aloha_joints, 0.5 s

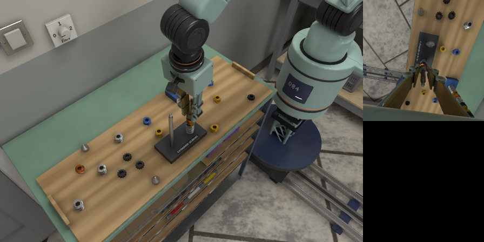R joints 9 32 105 -2 49 -11, 723 -122 143, -11 -1 -99, 6 -100 0, 28. Torso joints 86. Camera 1145 269 858, -42 -43 -80, -72 69 0
[0.161, 0.561, 1.824, -0.036, 0.864, -0.195, 0.16, 0.086]

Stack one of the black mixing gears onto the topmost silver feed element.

[0.162, 0.566, 1.823, -0.033, 0.862, -0.203, 0.24, 0.086]
